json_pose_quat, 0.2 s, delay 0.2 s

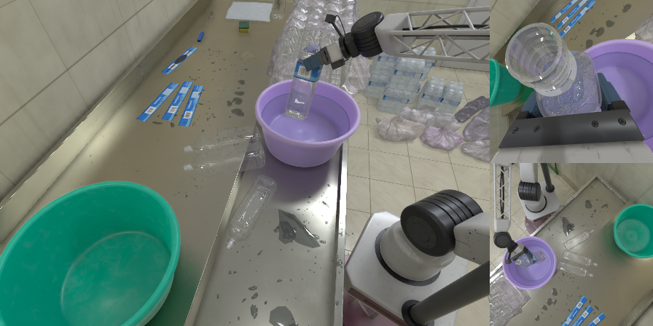R 563 -179 317, 76 28 -58, 8 -94 -34, 74. Camera 233 644 814, 39 -52 -76, -81 -59 -1
{"arm": {"position": [0.563, -0.179, 0.317], "rotation": [0.175, -0.889, 0.037, -0.421], "gripper": 0.074}}

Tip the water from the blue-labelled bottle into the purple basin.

{"arm": {"position": [0.554, -0.148, 0.322], "rotation": [0.308, -0.855, 0.106, -0.404], "gripper": 0.069}}
